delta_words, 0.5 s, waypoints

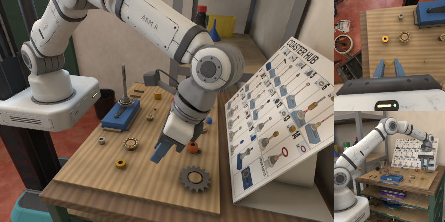R -7 311 335, -41 91 9, 20 0 98, 27. Camera 1241, 2 52 85, 100 -4 0

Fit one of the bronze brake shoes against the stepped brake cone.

R left 62 up 104 away 147 close 5
